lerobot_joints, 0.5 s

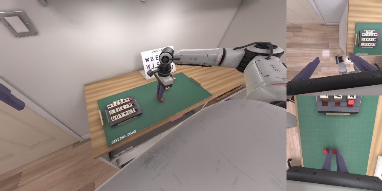R joints 85 72 -94 106 -94 82 -40, 420 -378 34, 0 0 -100, 96 -27 0, 17. L joints 124 41 -98 94 -63 102 -125, 440 199 297, 0 0 -100, 0 -100 0, 128. Torso joints 324. Base. Camera 135 -46 492, 55 -39 -74, -58 -82 0
{"right_j1.pos": 84.8, "right_j2.pos": 72.1, "right_j3.pos": -94.0, "right_j4.pos": 106.3, "right_j5.pos": -94.2, "right_j6.pos": 82.0, "right_j7.pos": -39.7, "right_grip.pos": 13, "left_j1.pos": 124.0, "left_j2.pos": 40.5, "left_j3.pos": -98.3, "left_j4.pos": 94.4, "left_j5.pos": -63.1, "left_j6.pos": 102.0, "left_j7.pos": -125.2, "left_grip.pos": 100, "t1.pos": 323.8, "forward.pos": 0.0, "left.pos": 0.0, "turn_left.pos": 0.0}

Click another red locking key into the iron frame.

{"right_j1.pos": 90.3, "right_j2.pos": 69.9, "right_j3.pos": -92.7, "right_j4.pos": 107.6, "right_j5.pos": -90.7, "right_j6.pos": 87.7, "right_j7.pos": -37.6, "right_grip.pos": 8, "left_j1.pos": 123.9, "left_j2.pos": 40.5, "left_j3.pos": -98.3, "left_j4.pos": 94.2, "left_j5.pos": -63.2, "left_j6.pos": 101.9, "left_j7.pos": -125.3, "left_grip.pos": 100, "t1.pos": 324.2, "forward.pos": 0.0, "left.pos": 0.0, "turn_left.pos": 0.0}
